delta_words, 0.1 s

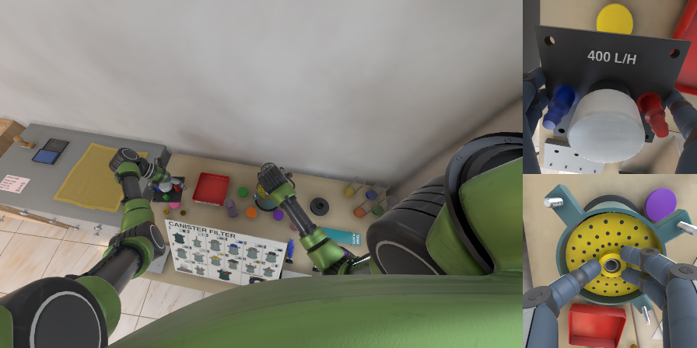R 33 842 366, 1 100 0, 8 0 -100, 18, tips 0 -17 145, 12 18 146, -12 18 146. L -407 873 378, 0 100 0, 100 0 -1, 113, tips 0 64 146, 12 -66 147, -12 -66 147. Base. Head -14 63. Camera 984, 0 89 45, 100 0 0

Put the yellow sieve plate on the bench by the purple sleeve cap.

R up 12 close 15t500509496i500491498m500492498 L up 1 close 15t500457499i500537502m500538502 B500500500 E500500
